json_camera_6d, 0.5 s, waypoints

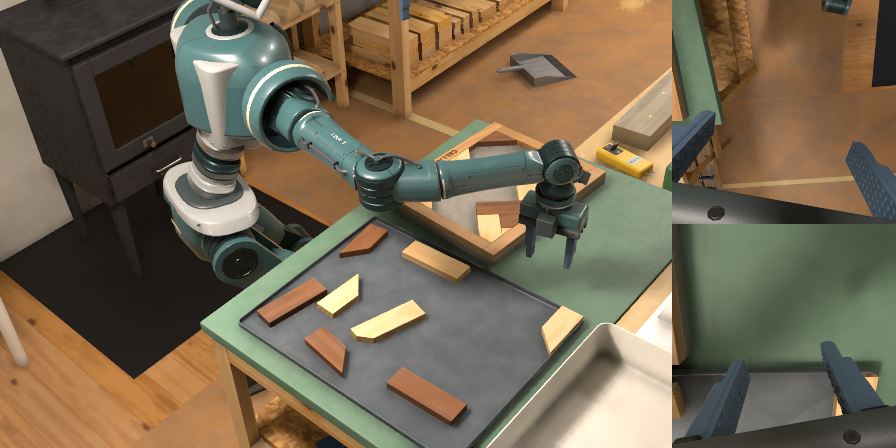R 393 57 1558, 8 77 63, 85 27 -44, 61. L 124 -499 1931, 9 78 62, -48 -51 71, 110. Base. Camera 1125, -9 -78 -62
{"right": {"position": [0.393, 0.057, 1.558], "rotation": [0.514, -0.572, 0.639, 0.854, 0.271, -0.445], "gripper": 0.061}, "left": {"position": [0.124, -0.499, 1.931], "rotation": [-0.872, 0.362, -0.329, -0.481, -0.514, 0.711], "gripper": 0.110}, "base": [0.000, 0.000, 0.000]}

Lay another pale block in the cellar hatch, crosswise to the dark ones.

{"right": {"position": [0.390, 0.148, 1.475], "rotation": [0.672, -0.502, 0.544, 0.736, 0.371, -0.567], "gripper": 0.060}, "left": {"position": [0.124, -0.499, 1.931], "rotation": [-0.872, 0.362, -0.329, -0.481, -0.514, 0.710], "gripper": 0.110}, "base": [0.000, 0.000, 0.000]}
